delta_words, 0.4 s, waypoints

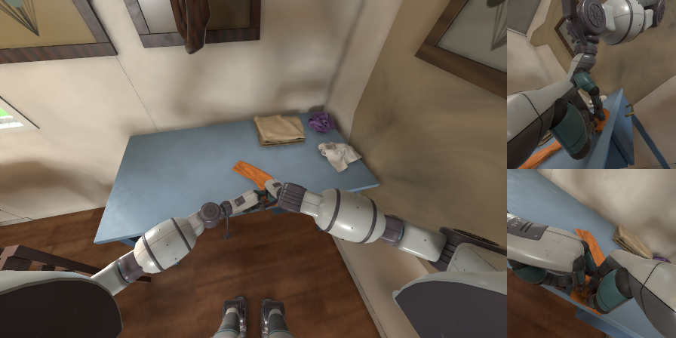R 81 715 373, 0 100 -1, -21 1 98, 6, tips 22 45 154, 30 71 154, 6 71 155. L 45 719 365, 60 72 34, -62 69 -36, 0, tips 30 -55 100, 26 -60 154, 8 -55 93. Base. Head 0 52. Camera 1542, 0 79 62, 100 0 0

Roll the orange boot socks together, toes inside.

R right 4 down 2 near 6 tipaway 1 open 1t500501499i500500500m500501500 L down 2 near 4 tipleft 1t500500500i500503499m500500500 B500500500 E501500
